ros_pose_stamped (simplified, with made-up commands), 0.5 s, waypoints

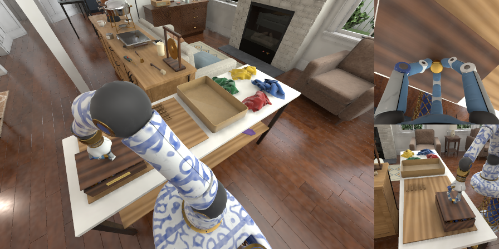R 485 246 135, 19 7 -98, -2 -100 -8, 20, tips 0 -18 145, 16 9 146, -15 9 146. Base. Camera 4 109 755, 53 -35 -77, -55 -83 0
pose: {position: {x: 0.4846, y: 0.2460, z: 0.1349}, orientation: {x: -0.995, y: 0.012, z: -0.094, w: 0.038}}
gripper: {position: 0.0202}
thumb: {thumb_x: 0.0000, thumb_y: -0.0184, thumb_z: 0.1451}
index: {index_x: 0.0156, index_y: 0.0091, index_z: 0.1457}
middle: {middle_x: -0.0152, middle_y: 0.0093, middle_z: 0.1463}
base: {forward: 0.0000, left: 0.0000, turn_left: 0.000}

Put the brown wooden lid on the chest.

pose: {position: {x: 0.4816, y: 0.2448, z: 0.1258}, orientation: {x: -0.995, y: 0.008, z: -0.090, w: 0.040}}
gripper: {position: 0.0256}
thumb: {thumb_x: 0.0000, thumb_y: 0.0119, thumb_z: 0.1256}
index: {index_x: -0.0218, index_y: -0.0123, index_z: 0.1121}
middle: {middle_x: 0.0228, middle_y: -0.0128, middle_z: 0.1118}
base: {forward: 0.0000, left: 0.0001, turn_left: 0.000}
